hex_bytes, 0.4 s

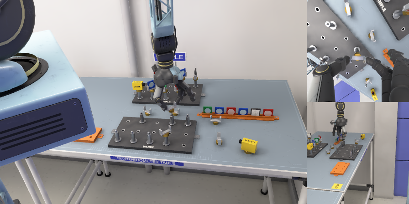R 14 615 995, 4 100 2, 85 -4 52, 42, tips 0 -34 176, 30 95 176, 0 31 178, -30 95 176. Base. Camera 737, -5 52 85, 100 10 0

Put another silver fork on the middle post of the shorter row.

7FC7F385B8228167E3D15800800800800800800800800800800800800800800800
